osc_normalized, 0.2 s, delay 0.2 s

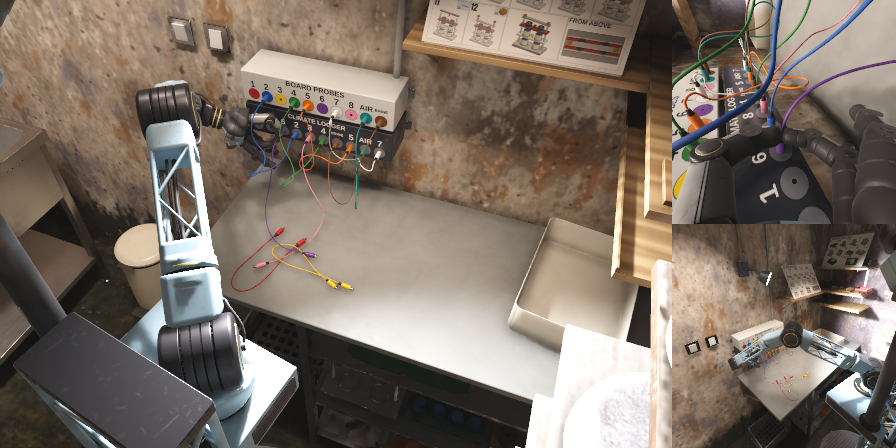R 794 371 239, 48 -79 -38, -7 40 -91, 0, tips 0 -15 158, 30 94 176, 0 8 159, -30 95 176. Base. Camera -249 -486 1239, 59 37 -72, 52 -85 -2

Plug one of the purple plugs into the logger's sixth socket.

[-0.065, -0.012, -0.006, -0.005, 0.007, -0.016, 1.00, 0.000, -0.017, 0.015, 0.000, 0.027, -0.012, 0.000, 0.023, 0.021, 0.000, 0.022, -0.013, 0.005, 0.000, -0.002]
